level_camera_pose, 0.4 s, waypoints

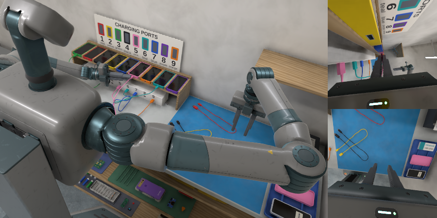R 355 740 692, 0 100 0, 88 0 -48, 40. L -144 867 1178, 99 -1 -11, -1 -100 0, 6. Base. Camera 1839, 4 68 73, 100 -6 0
R589685423500600500588500452040 L464717544599499489499400500006 B500500500

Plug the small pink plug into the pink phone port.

R589686423500600500588500452040 L464717545600500493500400500021
